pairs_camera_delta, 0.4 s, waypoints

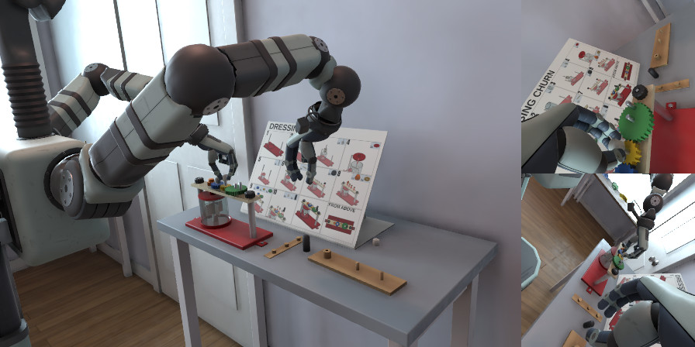R 84 7 820, 8 96 27, -55 -18 81, 24, tips 13 21 104, 20 58 105, 5 58 105, -8 34 56. L -97 6 1110, 12 95 28, -99 14 -3, 7, tips 12 -30 104, 20 -50 105, 5 -49 105, -8 -36 47. Base. Camera 469, -7 -96 -27

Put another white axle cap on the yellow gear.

R: position x=+0 y=+0 z=+0 grip=-1 thumb thumb_x=+0 thumb_y=+1 thumb_z=+0 index index_x=+0 index_y=+1 index_z=+0 middle middle_x=+0 middle_y=+0 middle_z=+0 ring ring_x=+0 ring_y=+0 ring_z=+0 | L: position x=+0 y=+6 z=+2 rotation rx=-0.1 ry=+0.0 rz=+0.0 grip=-7 thumb thumb_x=+0 thumb_y=-13 thumb_z=-5 index index_x=-1 index_y=+6 index_z=-3 middle middle_x=+0 middle_y=+6 middle_z=-3 ring ring_x=+0 ring_y=+0 ring_z=+0 | base forward=+0 left=+0 turn_left=+0.0
